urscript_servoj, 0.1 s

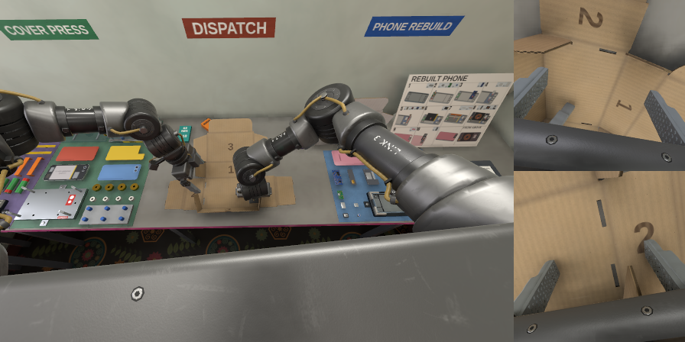R joints 73 -4 -124 94 -63 -36 14, 425 -25 17, 31 -2 -95, -7 -100 0, 97. L joints 81 31 -110 101 -55 -7 63, 476 170 102, -1 -22 -97, 100 -6 1, 110. Torso joints 853. Base. Head -6 60. Camera 113 -6 732, 50 -5 -87, -10 -100 0
servoj([1.2795, -0.0769, -2.1658, 1.6406, -1.0957, -0.6307, 0.2454]) # right
rq_move(30) # right
servoj([1.4125, 0.5460, -1.9259, 1.7671, -0.9582, -0.1210, 1.1060]) # left
rq_move(0) # left
set_torso([0.853])
set_base([0.000, 0.000, 0.0000])
set_head([-0.0986, 1.0497])

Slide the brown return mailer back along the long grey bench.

servoj([1.2766, -0.0632, -2.1720, 1.5922, -1.0493, -0.6161, 0.1783]) # right
servoj([1.4133, 0.5441, -1.9257, 1.7596, -0.9588, -0.1145, 1.1023]) # left
